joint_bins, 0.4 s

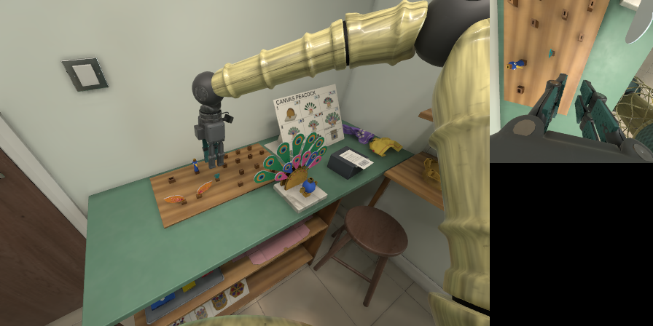R joints 127 15 61 102 -54 -67 130, 663 103 189, -2 4 -100, -86 -50 0, 27. Torso joints 497. Base. Head 0 39. Camera 136 0 597, 78 0 -63, 0 -100 0

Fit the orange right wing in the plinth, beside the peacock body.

114 111 122 122 118 144 140 61 128 128 128 128 128 128
